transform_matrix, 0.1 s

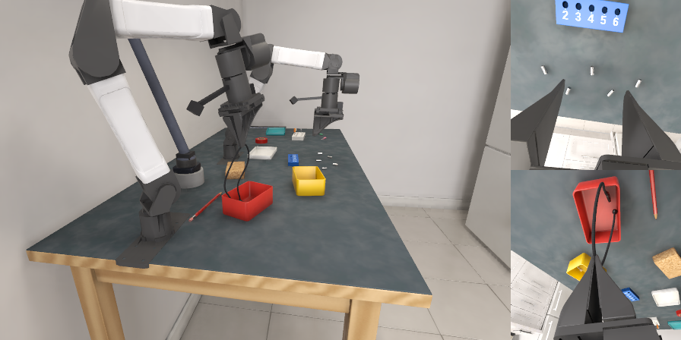R 220 -165 1026, 20 16 -97, -92 36 -13, 1. L 398 293 968, -4 -2 -100, 2 100 -2, 75. Camera 372 -773 1171, -18 93 -32, 98 18 -2
right matrix: -0.327 -0.924 0.198 0.220 -0.919 0.360 0.162 -0.165 -0.221 -0.129 -0.967 1.026; gripper: 0.001
left matrix: -0.999 0.018 -0.037 0.398 0.019 1.000 -0.022 0.293 0.036 -0.022 -0.999 0.968; gripper: 0.075

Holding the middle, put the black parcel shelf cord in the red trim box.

right matrix: -0.334 -0.929 0.157 0.237 -0.930 0.352 0.103 -0.169 -0.151 -0.111 -0.982 0.999; gripper: 0.000
left matrix: -0.999 0.019 -0.037 0.398 0.019 1.000 -0.022 0.293 0.037 -0.023 -0.999 0.968
